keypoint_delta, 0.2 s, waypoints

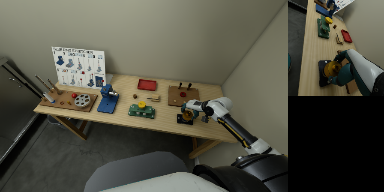R 277 661 364, 0 100 0, -71 0 70, 51, tips 16 13 125, 24 79 125, 6 78 126, -10 42 56, -22 42 51. Base. Camera 1543, 0 79 61, 100 0 0

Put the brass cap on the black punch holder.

R499500500490501511511501490t501523496i499489498m500488497r500500501l501499501 B500500500
